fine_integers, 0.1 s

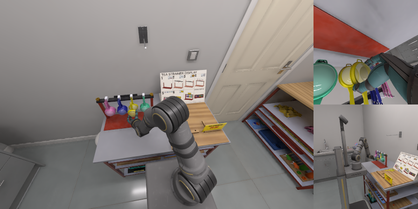R 503 252 954, 100 1 0, 0 70 -72, 66, tips 13 3 104, 18 82 106, 4 80 105. Base. Head -8 47. Camera 18 148 1554, 68 -10 -73, -14 -99 0
50334,25224,95389,-6292,14706,-6175,6586,1277,254,10447,1804,8202,10639,366,7999,10544,0,0,0,-1389,8212

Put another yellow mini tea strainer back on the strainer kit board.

49649,25215,95457,-6217,14742,-6277,5121,1255,1044,10518,1790,8129,10666,404,7421,10541,-3,-25,0,-1396,8213
